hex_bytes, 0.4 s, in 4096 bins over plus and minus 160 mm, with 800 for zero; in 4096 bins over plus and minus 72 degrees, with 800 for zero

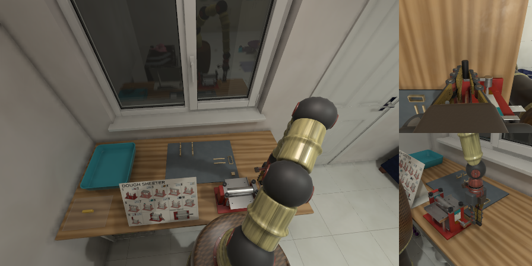R 408 995 474, -1 100 3, 9 3 -100, 16. Base. Camera 1094, 0 74 67, 100 0 0

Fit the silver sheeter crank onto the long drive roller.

7887E67F87FE8007F3FFC800800800
